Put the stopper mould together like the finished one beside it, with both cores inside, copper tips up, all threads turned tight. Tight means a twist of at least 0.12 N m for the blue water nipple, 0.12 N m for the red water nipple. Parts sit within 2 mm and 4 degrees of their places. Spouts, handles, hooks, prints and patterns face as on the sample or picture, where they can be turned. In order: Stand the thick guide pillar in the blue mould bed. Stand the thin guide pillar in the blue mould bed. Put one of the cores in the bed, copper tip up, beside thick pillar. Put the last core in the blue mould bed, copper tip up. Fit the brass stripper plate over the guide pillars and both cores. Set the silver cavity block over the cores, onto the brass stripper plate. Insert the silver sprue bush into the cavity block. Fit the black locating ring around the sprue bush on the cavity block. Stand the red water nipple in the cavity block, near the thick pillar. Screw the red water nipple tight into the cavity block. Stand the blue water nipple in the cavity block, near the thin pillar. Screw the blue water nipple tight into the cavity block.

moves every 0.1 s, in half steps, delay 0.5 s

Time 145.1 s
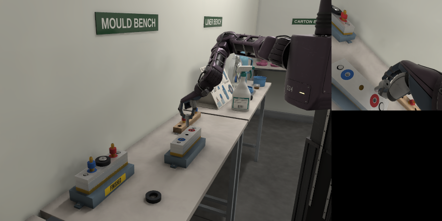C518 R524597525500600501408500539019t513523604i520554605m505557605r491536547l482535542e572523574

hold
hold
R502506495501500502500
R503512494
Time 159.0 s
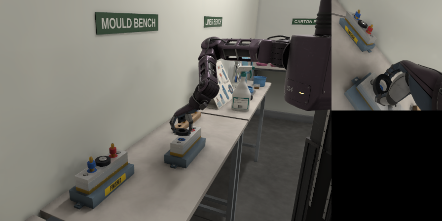C518 R518603507500600500404500526046t513509605i520568605m505568605r492535547l482535543e552529558

hold
hold
hold
Rt500518497r500501500
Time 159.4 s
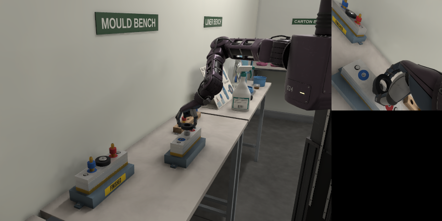C518 R523605520500600500405500531046t513509605i520568605m505568605r492536547l482535543e565529569

hold
hold
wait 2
R501498497
R500498496
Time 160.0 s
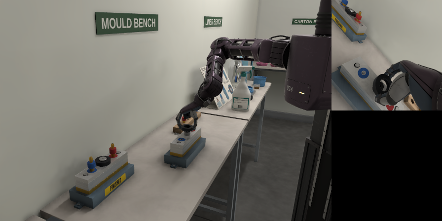C518 R523606520500600500405500531046t513509605i520568605m505568605r492536547l482535543e565530569

hold
hold
hold
R502506499
R501512497
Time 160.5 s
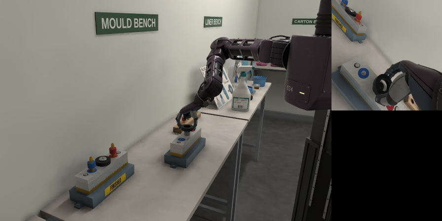C518 R523606520500600500405500531046t513509604i520568605m505568605r492536547l482535543e565530569

R501514497
R501512497
R501514497
R501518497
R501518497
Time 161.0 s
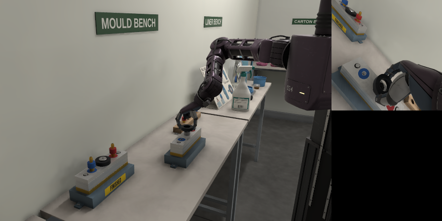C518 R523606519500600500405500531046t513509604i520568605m505568605r492536547l482535543e564530569

R501514497e502516499
R501508497
hold
hold
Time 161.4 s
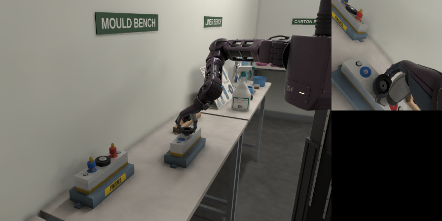C518 R523609519500600500405500531046t513509604i520568605m505568605r492536547l482535543e563531568

hold
hold
Rt501509499i500495499m500496499
R502500499t500499500i500499500m500499500
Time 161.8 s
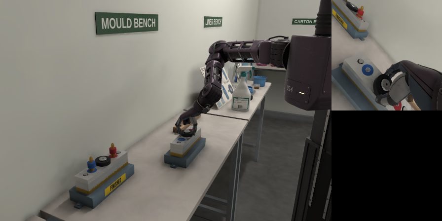C518 R523612519500600500405500531046t512509604i519568605m505568605r492536547l482535543e563533568

R502498499t500498500i500502500m500502500
R501496497t500496500i500504500m500504500
R501492497t500494500i500508500m500508500r500500501l500499501
R500490500t501494500r500498505l500498504
R501484511500502500500t501497500i500504500m500504500r500499503l500499503
R501482522r500498505l501498503
R503484546500504500500r500499504l501500504
R503488570500506500500
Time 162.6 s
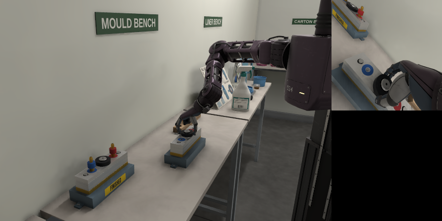C518 R523612519500600500405500531052t512506604i520571605m505571605r492536547l482535543e563533568

R504494592500508500500
R505498605500510500500r500500501
R505502610500510500500r500500501l500500501
R503502611501510502500
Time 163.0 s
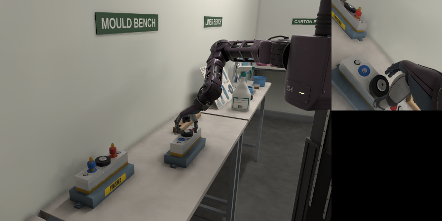C518 R523609521500600500405500532062t512502604i520576605m505576605r492535551l482533546e566532570

R503504611501510502500
R505504610500508500500
R504504608500508500500
R504504608500510500500
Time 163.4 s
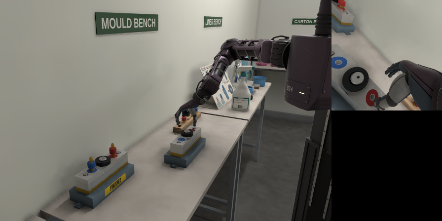C518 R523608538501600500407501536062t513502604i520576605m505576605r492534555l482533549e581531578

R502506609503510501500
R503508606503510501500
R501510596501508502500
R501512580500506500500
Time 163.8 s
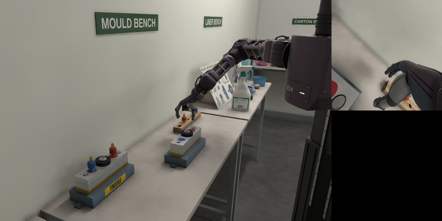C518 R524609561500600500409500542062t513502604i520576605m505576605r492534555l482533550e595531583

R501516555500506500500
R503518533
R501512513
hold
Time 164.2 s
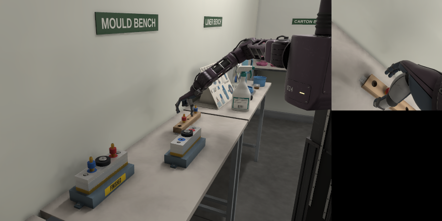C518 R525610583500600500412500548062t513502604i520576605m505576605r492534555l482533550e601530584

hold
hold
hold
R499510498t500512500i500488500m500488500
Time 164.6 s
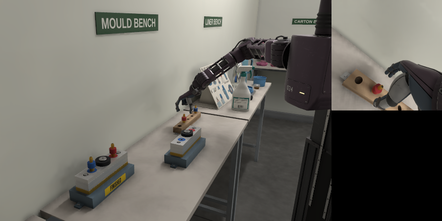C518 R525614595500600499414500551062t513502604i520576605m505576605r492534555l482533550e600530584

R499522498
R501532497t500503500i500497500m500496500
R501532497t500506500i500499500m500498500
R501530497t500503500i500498500m500498500
R501526497t500505500
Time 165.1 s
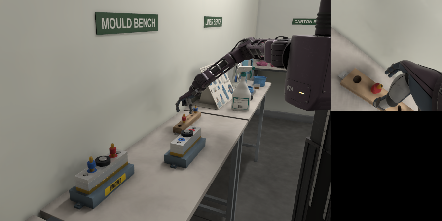C518 R525614596500600500414500551062t513502604i520576605m505576605r492534555l482533550e600530584

R501516497t501510499i500492499m500494499r500500498l500500498
Rt500503500i500498500m500498500r499500500l500499500
Rt500499500m500500501
Ri500502500r500500501l500500501
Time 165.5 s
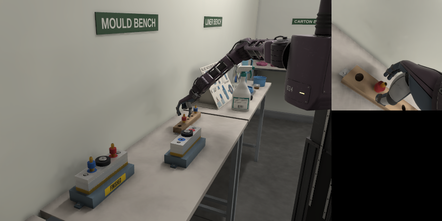C518 R525620596500600500414500551045t513510604i520569606m505568605r492534555l482533550e596531583

Rm500501500
Ri500501500
hold
R499498498
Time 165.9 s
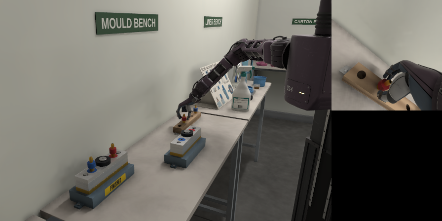C518 R525623596500600500414500551030t513519604i520562605m505562605r492534554l482533549e593532582

hold
hold
R499500498
hold
hold
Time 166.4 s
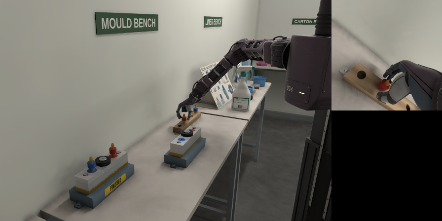C518 R525623596500600500414500551036t513515604i520564605m505564605r492534555l482533550e593532582

Rt500505500i500495500m500495500
hold
Ri500495500m500495500
Rt500504500i500495500m500495500
Rt500504500i500495500m500495500
Ri500495500m500495500
Rt500504500i500494500m500495500
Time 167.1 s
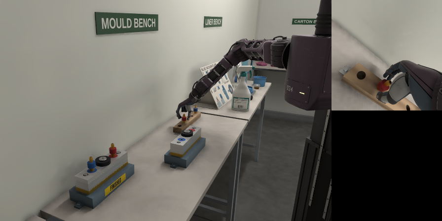C518 R525623596500600500414500551035t513515604i520563605m505563605r492534555l482533550e593532582

Rt500499500i500494500m500501500
Rt500504499i500498499m500499499
Rt501510497i499498498m500497498r500500498l500500499
Rt501512497i499498498m500495498l501500498
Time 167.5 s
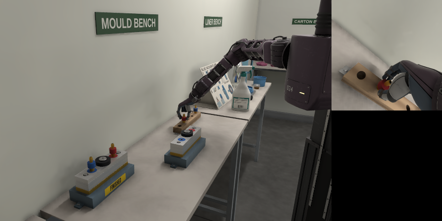C518 R525623596500600500414500551023t513521604i520557605m505556605r492534555l482533550e593532582

Rt501508498i499497499m500497499r500500497
R500492496t501508498i499495499m500496499l501500498
R500478496502498499500r500500498l500500498
R500472488500492500500r500500498l500500498
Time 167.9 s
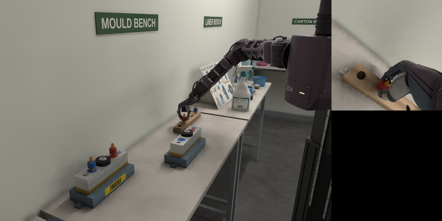C518 R525623596500600500414500551021t513520605i520553606m505555605r492534555l482533550e593532582

R504476479501482502500t501509498m500495498r500500498l500500498
R504480466501472502500t501510498r500500498
R504480459500466500500t501511498i499494499m500494498r500500498l500501498
R503480452500462500500t501512497i499494498r500500498
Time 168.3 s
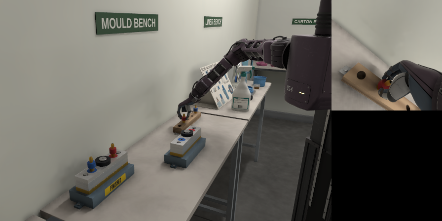C518 R525623596500600500414500551019t513523604i520554605m505555605r492534553l483533548e593532582

R502480451500460500500r500501498l500501498
R504482450500458500500
R505482451500458500500
R505482451500460500500
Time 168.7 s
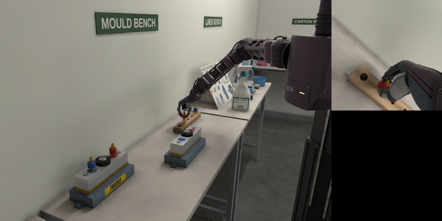C518 R525618592499600500409499542019t513523604i520554605m505554605r492534550l482533546e598531583

R504484450500460500500r499501499l500501499
R504484450500460500500
R504484450499458498500
R504484450499458498500
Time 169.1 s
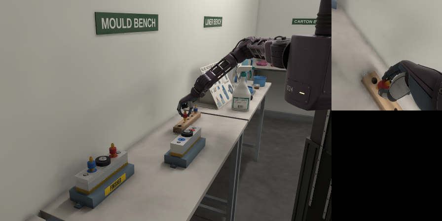C518 R525615583500600500401500516018t513523604i520554605m505554605r492534548l482534544e601529584

R503482448500458500500
R503482448500458500500
R504482447500458500500
R504482447500458500500
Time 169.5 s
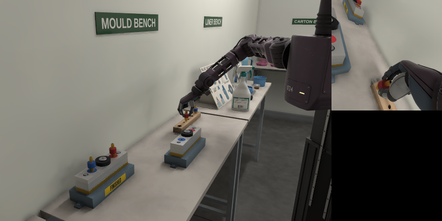C518 R526611574499600500401499488018t513523604i520554605m505554605r491535547l482535543e602527584

R503482448500458500500
R502482451500460500500
R505482451500460500500
R505482451500460500500
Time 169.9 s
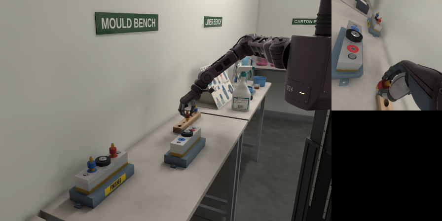C518 R527608565500600500408500461018t513523604i520554605m505554605r491535547l482535543e601526584

R504484450500460500500
R502486451500460500500
R502488451500458500500
R503490452500460500500
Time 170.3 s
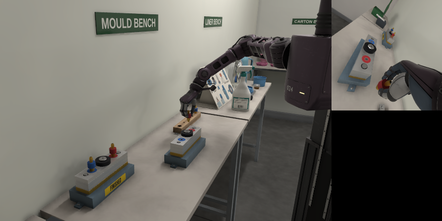C518 R527605555500600500422500437018t513523604i520554605m505554605r491535547l482535543e600527584

R504492450500460500500
R505498451499462498500
R503504457499466498500
R502512467500472500500
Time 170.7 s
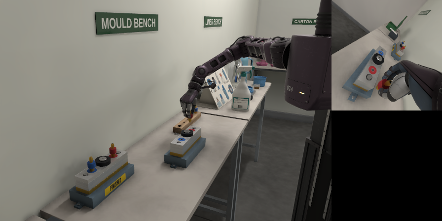C518 R528602546500600500443500418018t513523604i520554605m505554605r491535547l482535543e596528583

R502518478500482500500
R502518487500490500500
hold
hold
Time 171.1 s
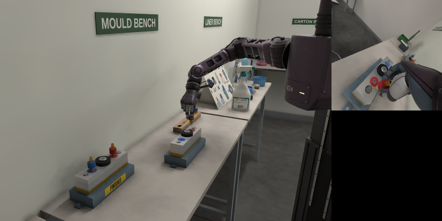C518 R529600537500600500467500406018t513523604i520554605m505554605r491535547l482535543e590530582

hold
hold
hold
R503506498502500503500
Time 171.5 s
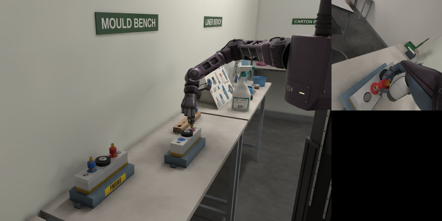C518 R529604532500600500481500402018t513523604i520554605m505554605r491535547l482535543e585532580

R503514498501500506500
R503518498501500506500
R502516496
hold
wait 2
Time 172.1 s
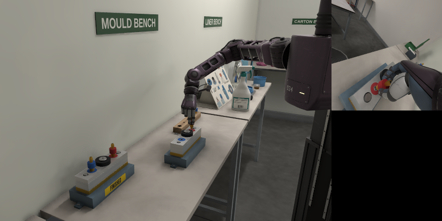C518 R529605532499600500481500402018t513523604i520554605m505554605r491535547l482535543e585532580

hold
hold
R501502497500516500500
R500504500500534500500
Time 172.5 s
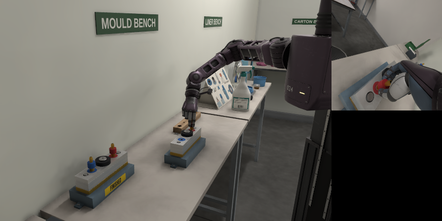C518 R529607532496600500481500402018t513523604i520554605m505554605r491535547l482535543e585532580

R500504500502556499500
R500504500502570499500
R502502499500572500500i499495499m500494497r500501500
R502502499498568501500
R502504499500564500500
R501504497500566500500
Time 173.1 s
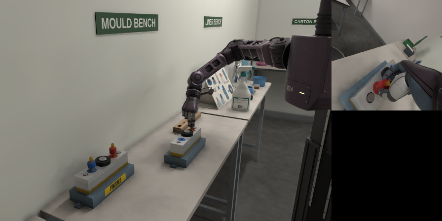C518 R529607532496600501472500404018t512523604i520554605m505554605r491535547l482535543e587532580

R501502497500572500500
R502502499500576500500
R500502500500586500500t503511498i499494499m499492498
R499502498501600502500
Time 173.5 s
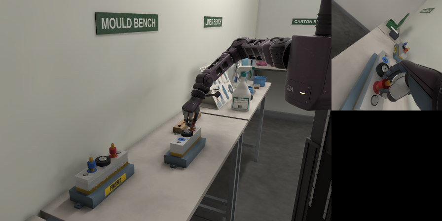C518 R529607532498600503428500430018t512524604i520554605m505555605r491536547l482535543e592530582

R499502498501598502500
R500502500501584502500e442520478
R500502500501558502500
R502502499501530502500
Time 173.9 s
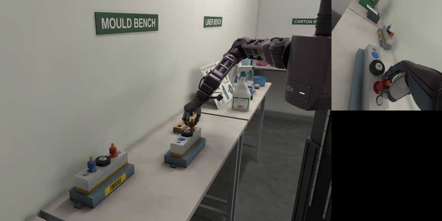C518 R530607532499600503406500465018t512524604i520555605m505555604r491536547l482535542e592530582

R502502499
hold
hold
Rt501506499i500497499m500497499
